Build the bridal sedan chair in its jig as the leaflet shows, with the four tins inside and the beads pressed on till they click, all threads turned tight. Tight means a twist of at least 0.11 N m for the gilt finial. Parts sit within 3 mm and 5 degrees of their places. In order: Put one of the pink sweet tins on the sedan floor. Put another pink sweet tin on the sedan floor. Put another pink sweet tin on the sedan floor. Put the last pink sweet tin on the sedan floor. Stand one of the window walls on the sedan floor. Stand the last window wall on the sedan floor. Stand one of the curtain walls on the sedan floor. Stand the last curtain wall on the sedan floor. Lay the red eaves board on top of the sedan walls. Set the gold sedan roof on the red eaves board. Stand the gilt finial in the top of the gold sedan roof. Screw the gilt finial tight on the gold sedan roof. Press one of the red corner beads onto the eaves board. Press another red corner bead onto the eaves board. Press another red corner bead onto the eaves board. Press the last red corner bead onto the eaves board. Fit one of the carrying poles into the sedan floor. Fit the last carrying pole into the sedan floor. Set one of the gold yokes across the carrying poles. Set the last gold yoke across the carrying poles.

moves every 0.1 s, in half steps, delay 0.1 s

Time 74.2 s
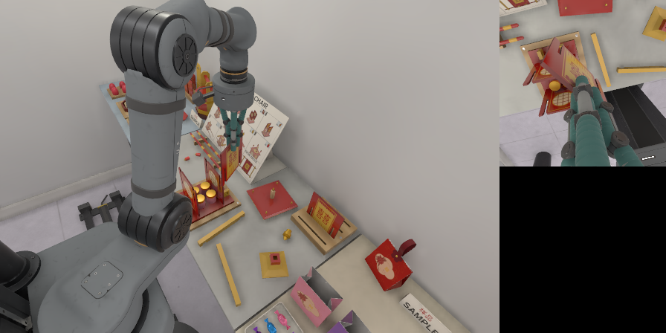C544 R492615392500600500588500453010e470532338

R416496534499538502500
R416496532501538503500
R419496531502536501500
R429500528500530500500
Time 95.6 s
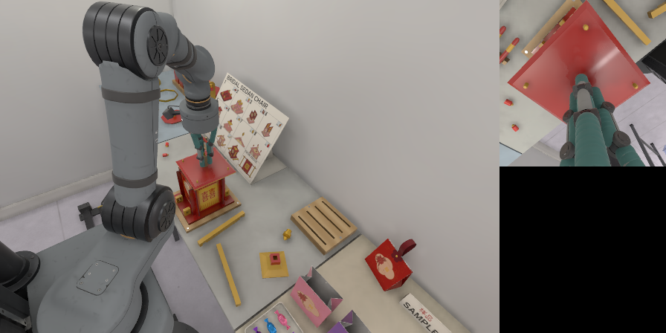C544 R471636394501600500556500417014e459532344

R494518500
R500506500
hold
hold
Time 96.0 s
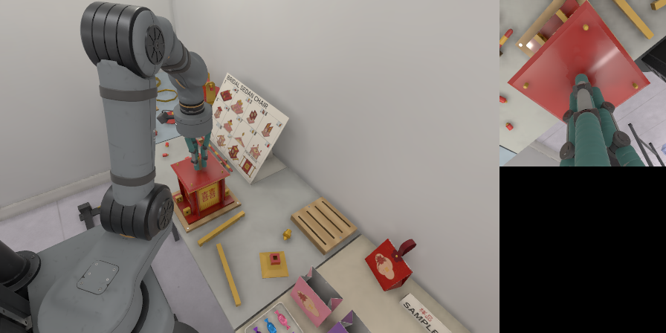C544 R468640394500600500556500417014e458533346

R500504500
R500508500
R500510500502498501500
R500510500
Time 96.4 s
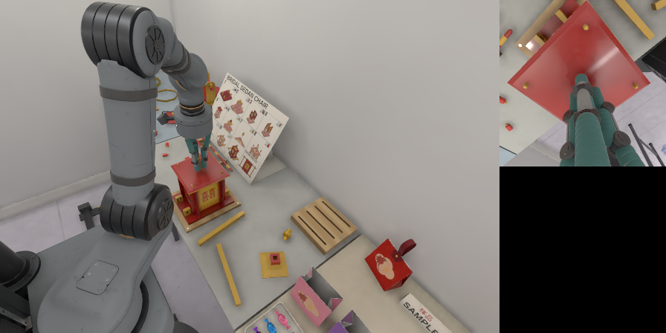C544 R468640394500600500557500418014e458533346

R500510500
R500510500
R500506500
hold
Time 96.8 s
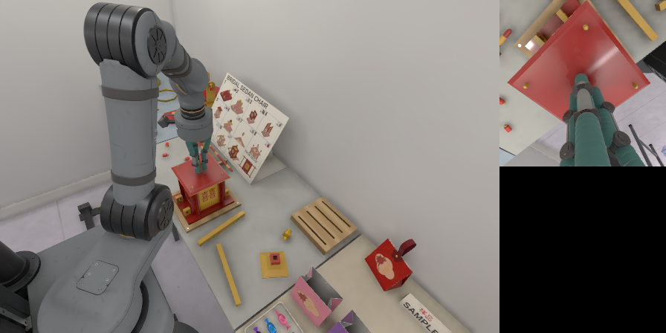C544 R468643394500600500557500418014e458533347

hold
R500502500500500500514
hold
hold
hold
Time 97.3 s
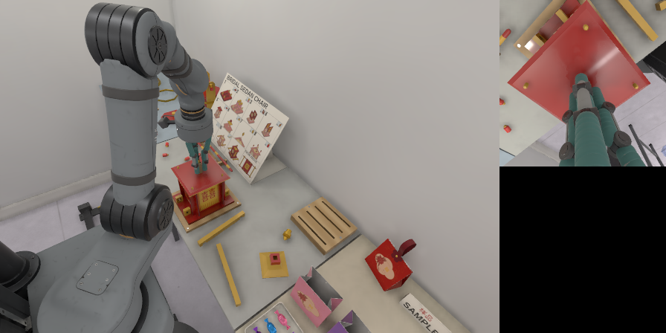C544 R468643394500600500557500418018e458534348

hold
hold
hold
hold
R500476500
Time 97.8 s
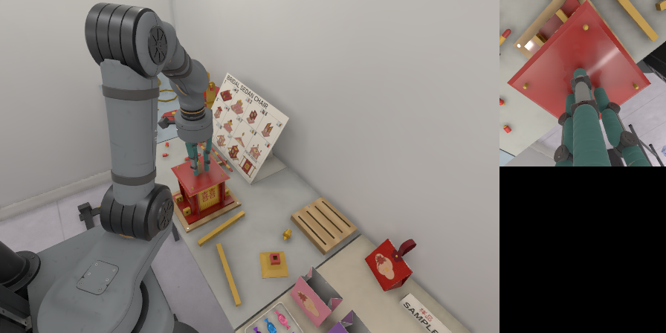C544 R468643394500600500557500418028e458534348

R500452500500502500522
R503438497
R506440494500504500500
R510458491500508500500
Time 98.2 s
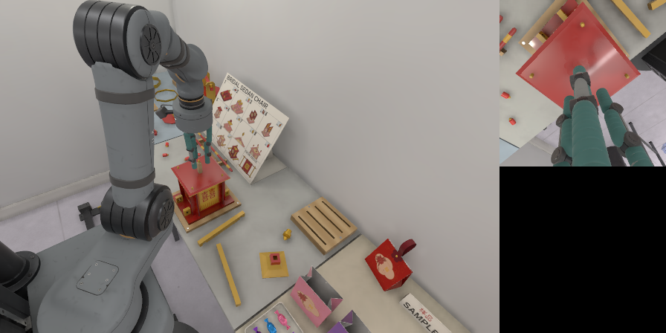C544 R468633394500600501556501417039e457532343

R515476486498512499500
R526482475497520501500
R535482466499526502500e503494473
R545486457500532500500
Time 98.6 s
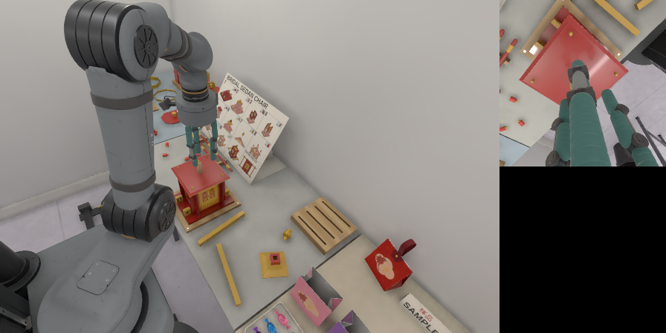C544 R472627390500600500546501411050e458531338

R548490455498536499500
R550496454498538499500
R551500452498536499500
R551500452498536499500
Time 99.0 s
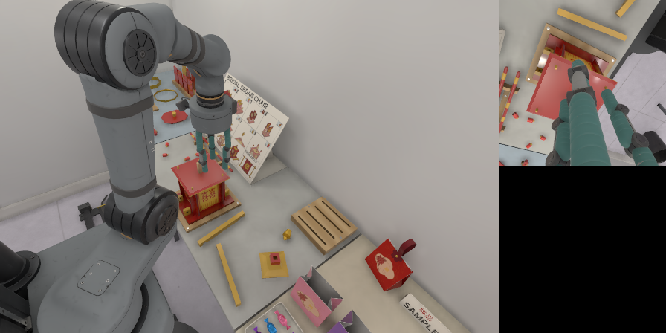C544 R483626380500600501521501402050e459529331

R549502452500538500500
R548506454500538500500
R550510454498536499500
R551516452498536499500
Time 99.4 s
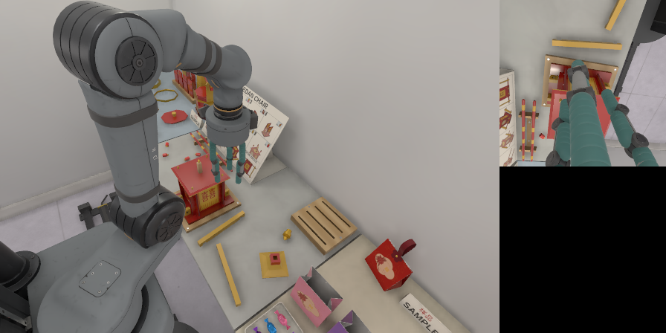C544 R493626370499600501493501400050e462529325

R551524452498536499500
R549530452498538499500
R548538454498538499500
R550548454501536498500
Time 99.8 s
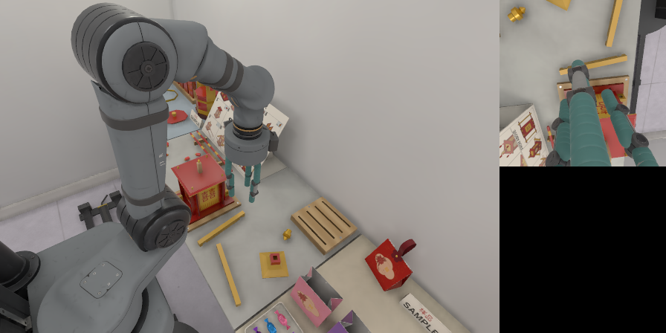C544 R504632359499600500466500406050e467529324

R551556452501536498500
R551564452498536499500
R548574454498536499500
R550580454501538498500
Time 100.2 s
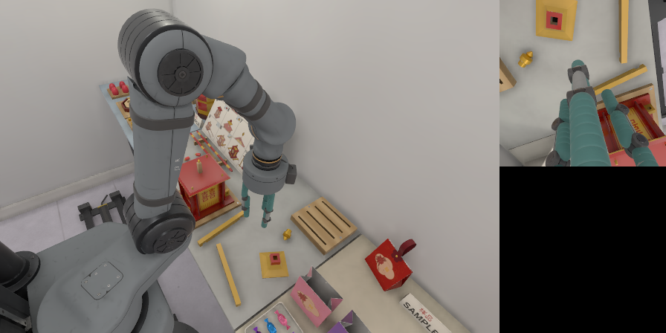C544 R515645349499600500442499419050e477530326

R548582454501536498500
R546580455499534497500
R541576462499530497500
R530560475501522498500
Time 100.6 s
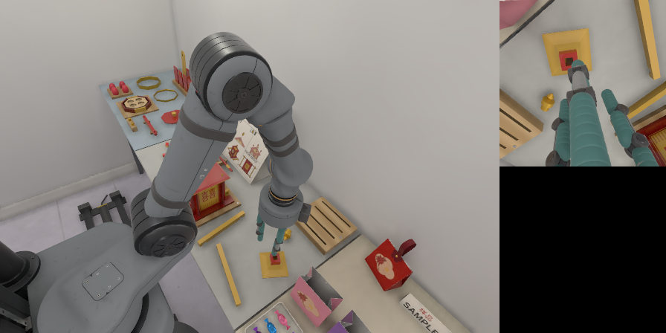C544 R525663339499600499423499437050e496536328

R517542487501512498500
R506522494
hold
hold
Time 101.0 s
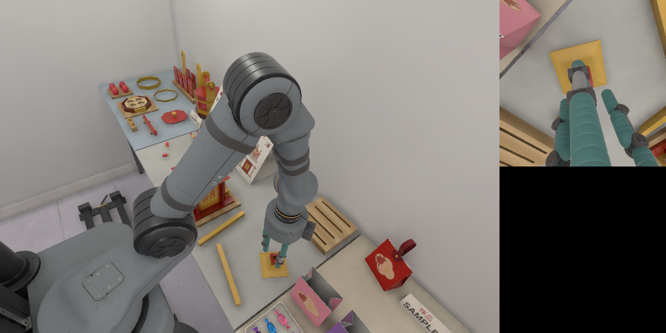C544 R528670337499600500418499443050e506542329

hold
R499516502
R499530502
R499534502
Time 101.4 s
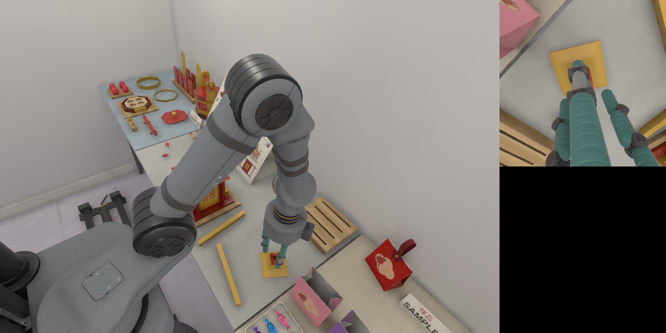C544 R528673337499600500418499443050e507543329

R502528501
R500516500
hold
hold
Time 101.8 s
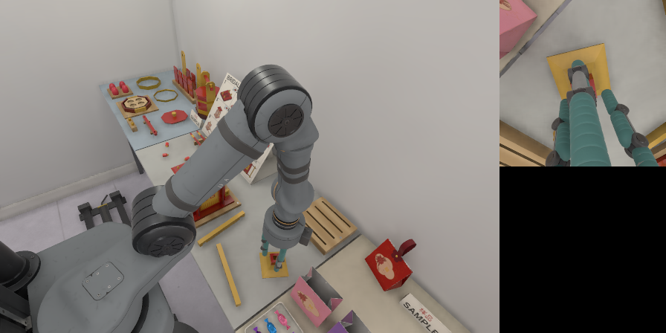C544 R528677337500600500418500443050e511547331

R500500500500500500478
hold
hold
hold
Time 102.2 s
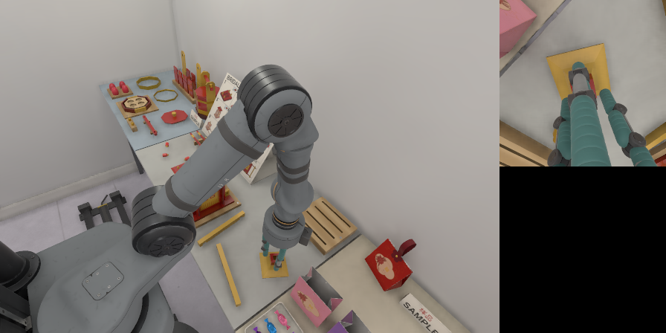C544 R528677337500600500418500443041e511547331

hold
hold
hold
hold
R497476501
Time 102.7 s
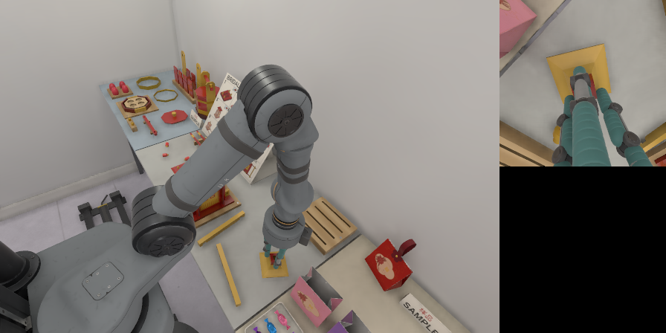C544 R528677337500600500418500443033e511547331

R494452506500498500500
R481430519500494500500
R468418531500492500500
R461412537500490500500
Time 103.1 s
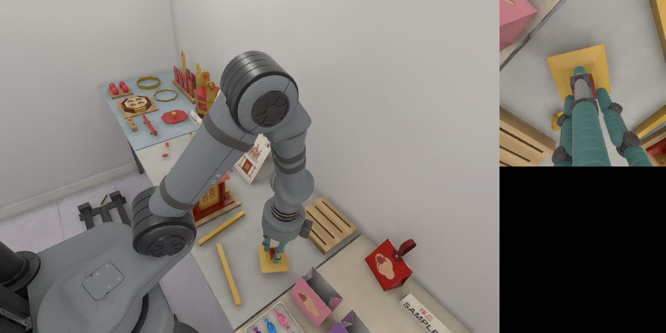C544 R526668339500600500419500442033e503541330

R456412540499490502500
R456410540499490502500
R458410540499490502500
R455412543499490502500
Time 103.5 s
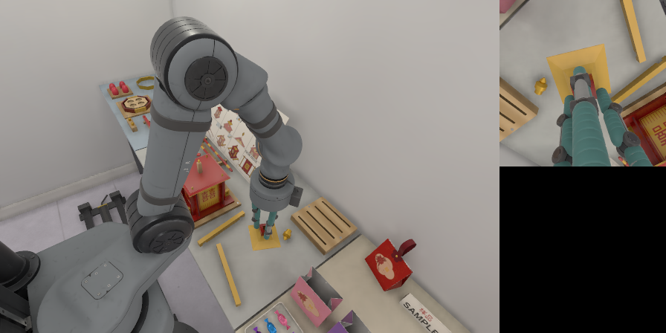C544 R518649347500600500423500436033e482532327

R453416547499488502500
R451418548499488502500
R448424551501486503500
R442434556501486503500
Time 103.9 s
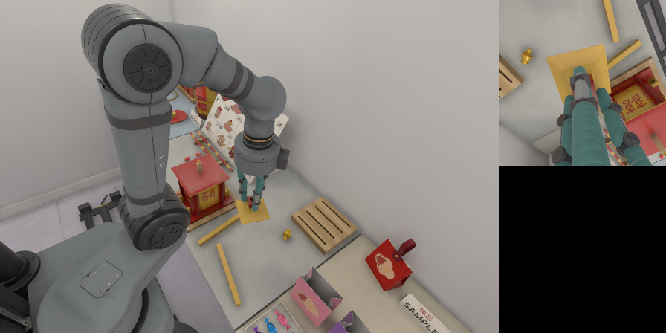C544 R508631356500600500429500430033e467529324

R439446557499486502500
R448466551499488502500
R459484543502490501500
R467496533502492501500
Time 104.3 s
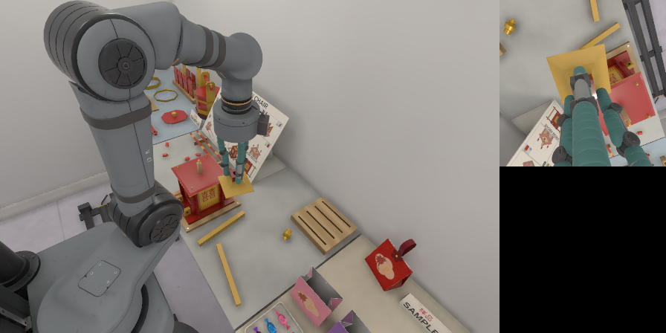C544 R496619367500600499436500423033e460529324

R468500531502492501500
R455500543500488500500
R439502559500484500500
R426504569502482501500
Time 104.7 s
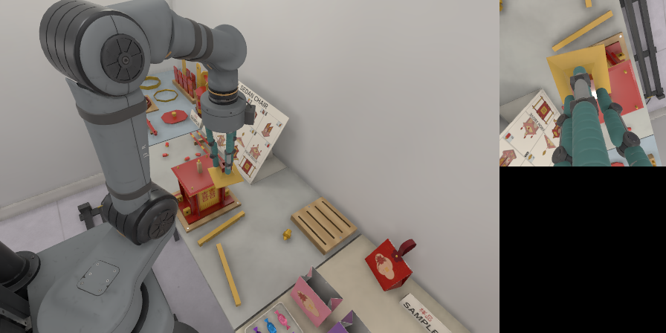C544 R488619375500600500441500419033e457529327

R426506571502482501500
R432508567502484501500
R439510557502486501500
R461516537502490501500
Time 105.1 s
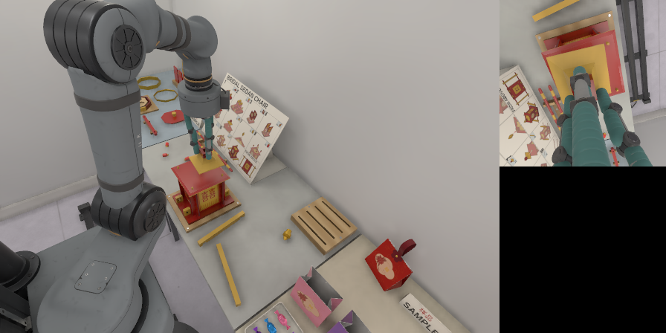C544 R473620390500600500452500412033e453530337

R481522517
R494516504
hold
hold
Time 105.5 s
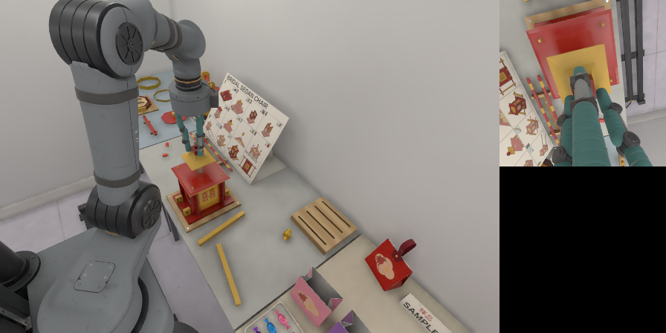C544 R467624395500600500456500410033e451531341

R503506499500498500500
R504516499
R503522499
R500522500
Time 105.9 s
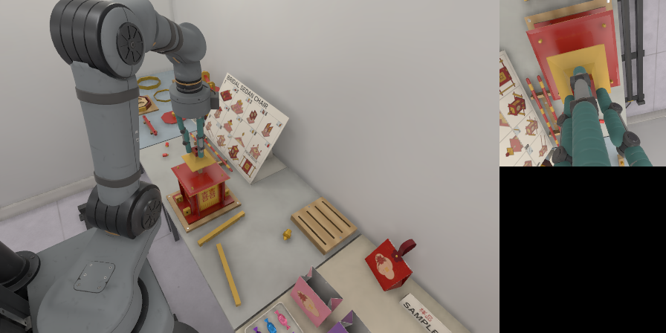C544 R467625395499600500457500410033e452531341

R500520500
R500518500
R500522500
R500526500
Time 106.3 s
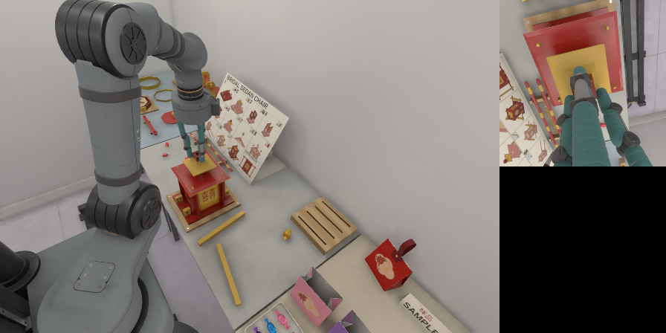C544 R467630395499600500457500410033e452532343

R500528500
R500528500
R500524500
R500520500
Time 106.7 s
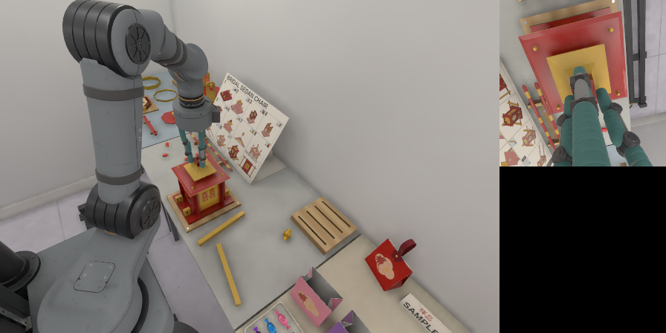C544 R467636395499600500457500410033e453532346

hold
hold
hold
R500500500500500500513
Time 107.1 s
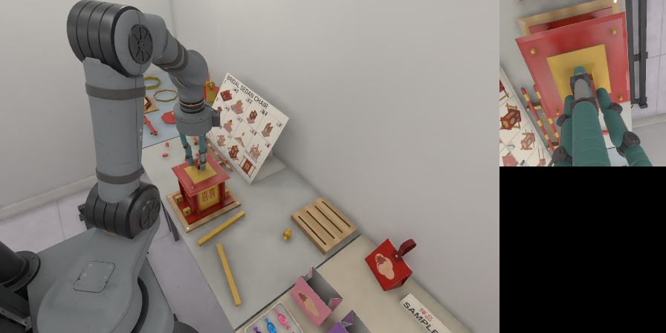C544 R467638395499600501457500410033e453533347

hold
hold
hold
hold
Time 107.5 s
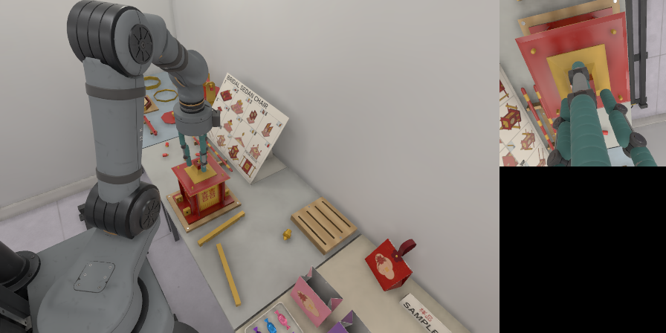C544 R467638395499600501457500410046e453533347

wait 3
R500478500
R501458498
R511456493500496500500
R521466488500492500500
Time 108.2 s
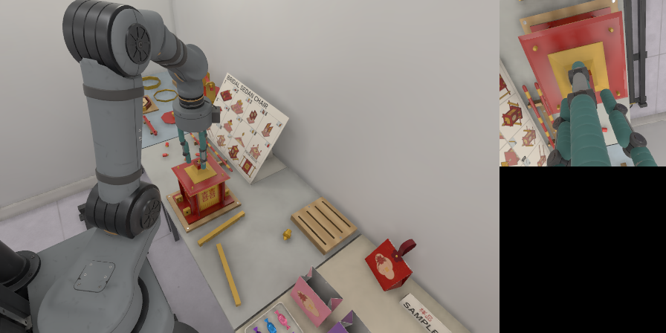C544 R467634395500600501457500410046e453532344

R533478484500488500500
R543484479498482499500
R562484469498476499500
R579482458500470500500
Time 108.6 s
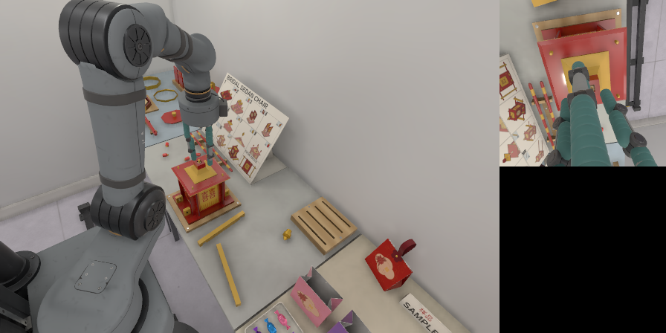C544 R474628391500600501466500406046e455531340

R591482452500466500500
R592486450498464499500
R583492457498468499500
R570496463500472500500
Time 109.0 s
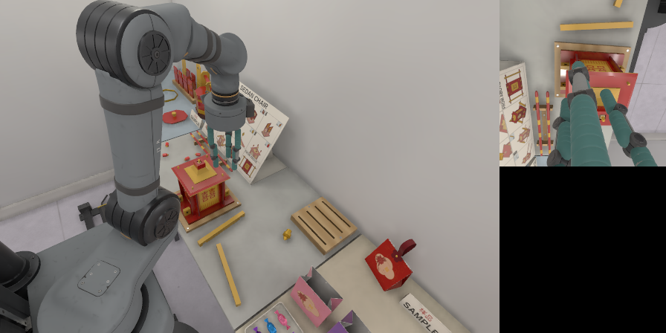C544 R492625382500600500489500401046e464530334

R552498474500478500500
R539500480498484499500
R544506477499484497500
R557514471501478498500
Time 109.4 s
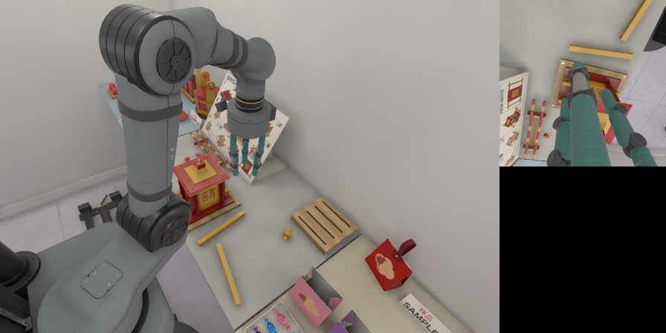C544 R504624375499600500506500400046e471530331

R570530463500474500500
R576546459500472500500
R573564462500472500500
R563576467501476498500
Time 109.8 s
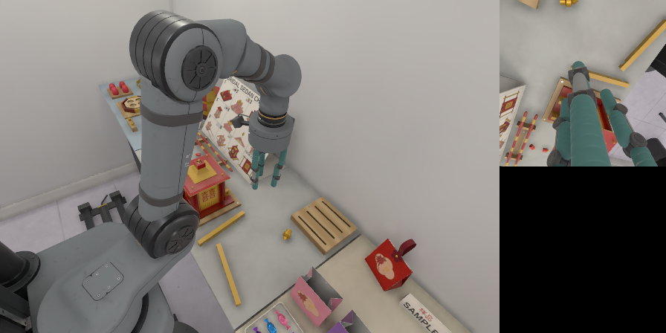C544 R519630368499600500525500403046e481532330

R552586472499480497500
R544592477499482497500
R539596480501484498500
R536598481501486498500
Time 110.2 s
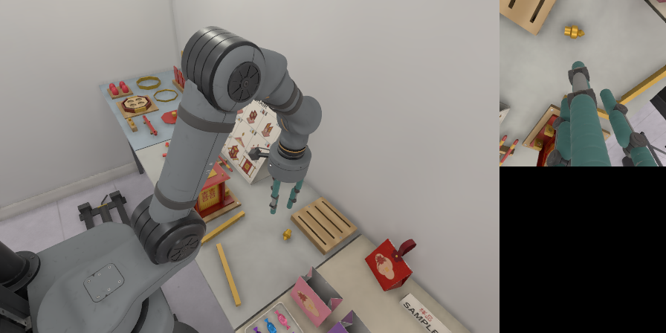C544 R530648362499600499540500408046e495537334

R535594480501488498500
R531586485501488498500
R522568491
R512546496503496499500
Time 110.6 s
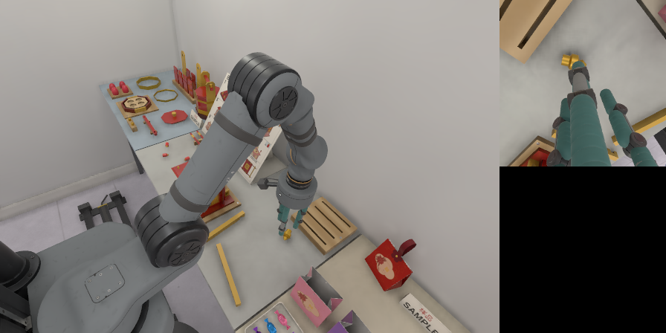C544 R538668358499600499549500413046e510547338

R503522497
R500506500501500498500
hold
R499500502
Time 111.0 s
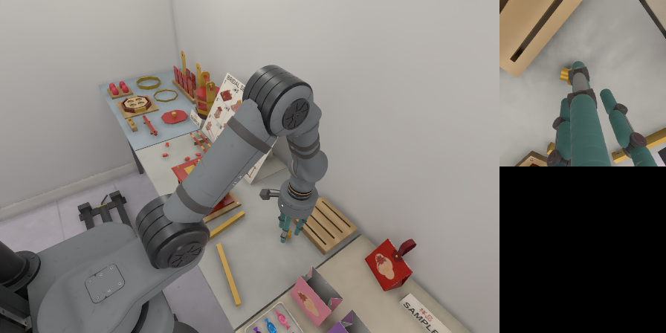C544 R539675357500600500551500414046e514550340

R500502500
R500514500
R500528500
R501530503
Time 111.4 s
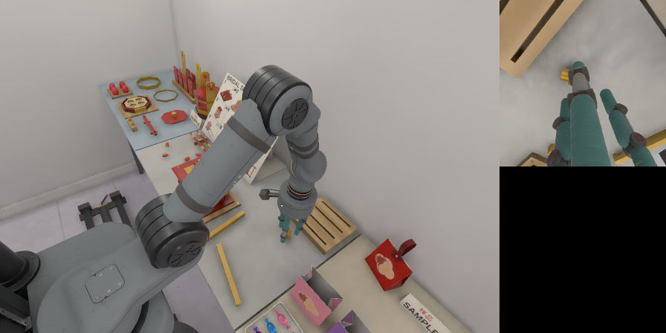C544 R539676357500600500551500414046e514551340

R499526502
R500524500
R500522500
R500514500
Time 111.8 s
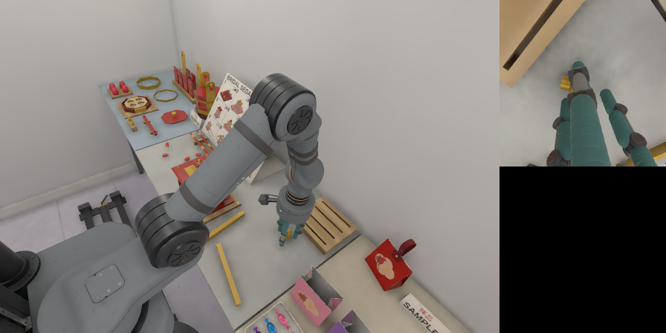C544 R539682357500600500551500414046e517555342

hold
hold
R500498500500500500478
R500500500
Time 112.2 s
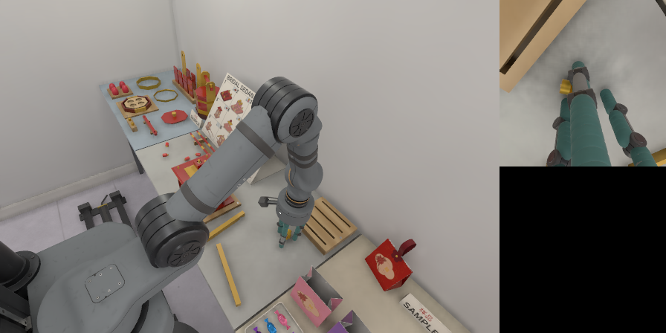C544 R539684357500600500551500414046e518557343

hold
hold
hold
hold
hold
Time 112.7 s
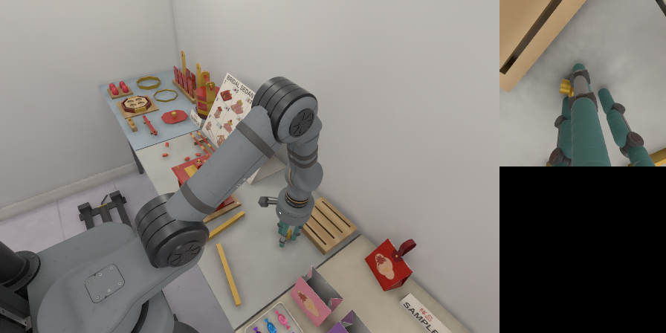C544 R539684357500600500551500414037e518557343

hold
hold
hold
R500500500500500500504
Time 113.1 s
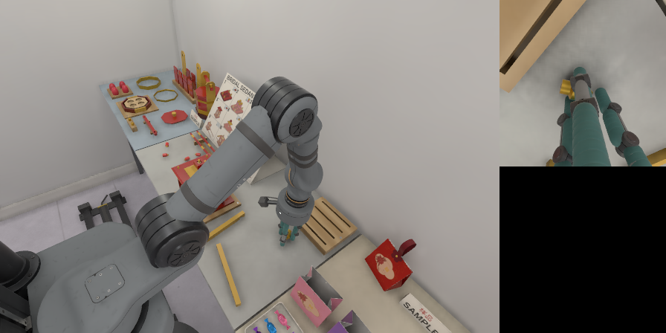C544 R539684357500600500551500414031e518557343

hold
hold
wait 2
R500478500
R497454501499500502500
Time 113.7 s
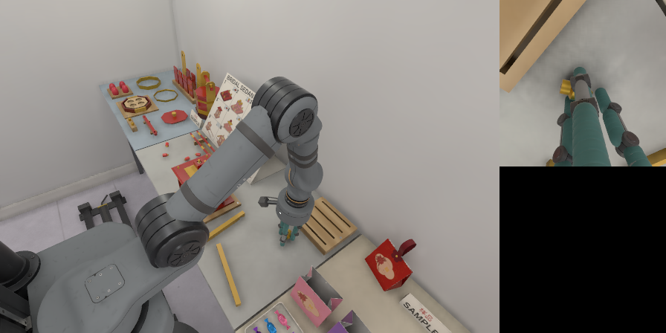C544 R539684357500600500551500414031e518557343

R485438507501506509500
R472432513502514518500
R463430521504520525500
R456428523503522529500
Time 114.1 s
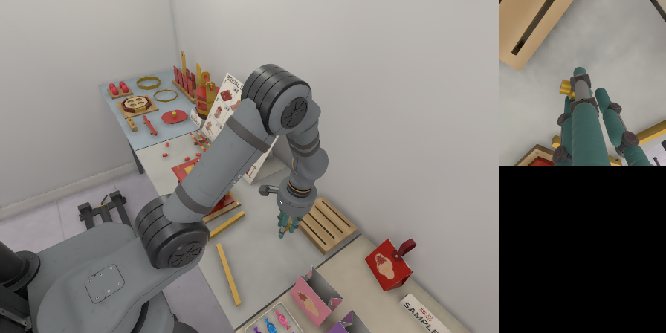C544 R536672359494600501546503411031e513549339

R453428526501522532500
R453428526501522532500
R453430524499522532500
R453432524497522531500
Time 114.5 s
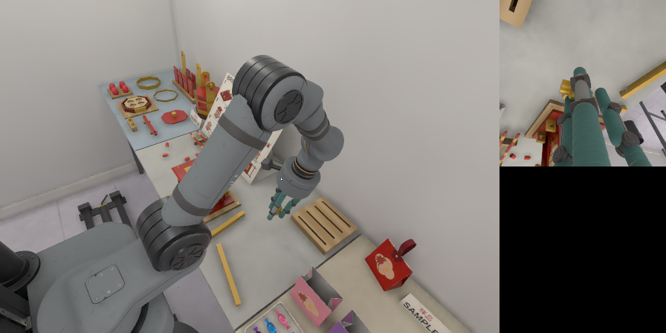C544 R527656364474596505530513405031e510545335

R453436526497522533500
R453442526497522533500
R453448524495520532500
R453452524492520533500
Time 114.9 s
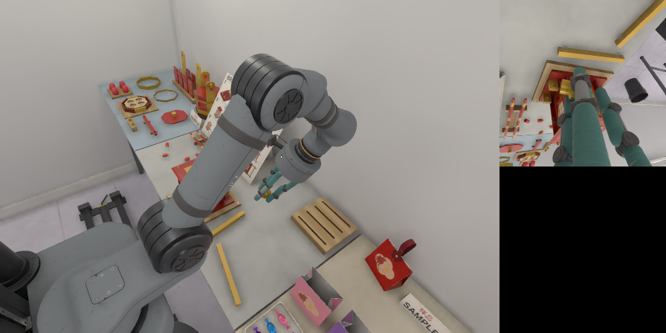C544 R517642369454589508511515402031e510545334

R453458524492520533500
R455464524492518533500
R455470524490518533500
R453476524490516533500
